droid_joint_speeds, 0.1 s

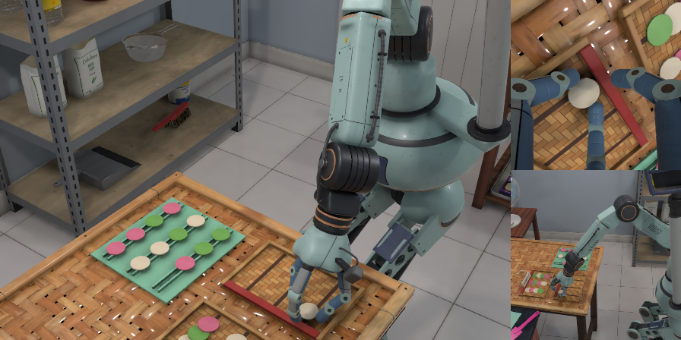R joints -39 35 97 -41 21 113, 476 370 48, 38 14 -91, 73 -66 20, 38, tips 0 -27 147, 22 13 146, -24 14 146. Torso joints 172. Base. Camera 929 944 853, -43 -69 -58, -85 53 0

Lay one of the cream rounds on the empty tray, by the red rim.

[0.00, 0.03, -0.05, 0.03, 0.02, -0.03, 0.74, 0.000, 0.000, 0.000, 0.000, 0.000, 0.000, 0.000, 0.000, 0.000, 0.000, 0.000, 0.000, 0.00]
